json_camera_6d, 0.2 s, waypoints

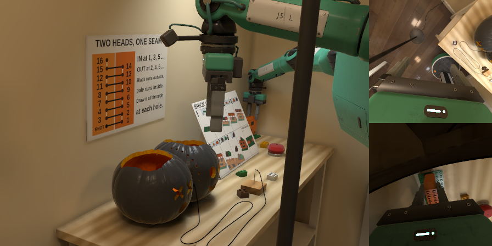R 351 -33 2254, -6 97 23, 82 18 -54, 30. L 55 -11 823, -5 97 24, -1 -24 97, 110. Base. Camera 1345, 5 -97 -24
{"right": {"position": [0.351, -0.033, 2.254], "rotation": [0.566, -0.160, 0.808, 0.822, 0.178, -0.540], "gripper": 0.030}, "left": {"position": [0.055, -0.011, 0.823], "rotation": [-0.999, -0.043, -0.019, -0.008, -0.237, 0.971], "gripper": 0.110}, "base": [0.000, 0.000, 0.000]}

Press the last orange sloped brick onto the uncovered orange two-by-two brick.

{"right": {"position": [0.350, -0.033, 2.254], "rotation": [0.566, -0.160, 0.809, 0.823, 0.178, -0.540], "gripper": 0.020}, "left": {"position": [0.054, -0.011, 0.824], "rotation": [-0.999, -0.043, -0.019, -0.008, -0.237, 0.971], "gripper": 0.110}, "base": [0.000, 0.000, 0.000]}
